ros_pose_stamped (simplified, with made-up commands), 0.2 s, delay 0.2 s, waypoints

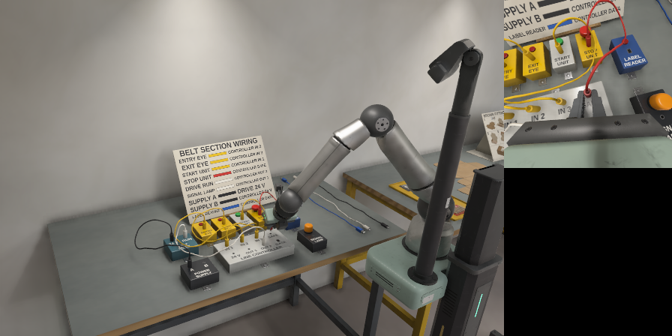R 380 426 81, 62 -12 -77, -18 -98 0, 13. Base. Camera -738 1179 882, 79 -47 -39, -50 -87 3
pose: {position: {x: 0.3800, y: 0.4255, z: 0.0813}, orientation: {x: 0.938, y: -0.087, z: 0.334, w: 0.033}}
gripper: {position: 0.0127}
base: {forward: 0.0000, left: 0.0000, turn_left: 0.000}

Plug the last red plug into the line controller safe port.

pose: {position: {x: 0.3800, y: 0.4255, z: 0.0673}, orientation: {x: 0.942, y: -0.088, z: 0.324, w: 0.030}}
gripper: {position: 0.0000}
base: {forward: 0.0000, left: -0.0004, turn_left: 0.000}
